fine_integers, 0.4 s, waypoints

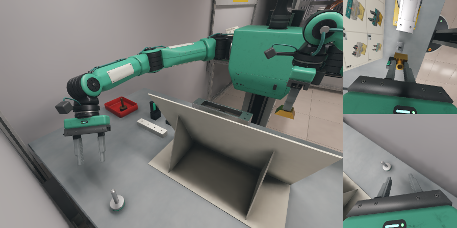R 881 -261 115, 41 42 -81, 72 -70 -1, 48. L 435 139 215, 0 0 -100, -100 0 0, 22. Base. Camera 992 121 474, -66 -51 -55, -60 80 -2
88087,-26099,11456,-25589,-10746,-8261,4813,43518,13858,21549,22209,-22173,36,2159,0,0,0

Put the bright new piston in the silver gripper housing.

89952,-15246,9670,-24636,-10954,-9290,4813,43509,13914,21639,22211,-22177,30,34,-6,3,2
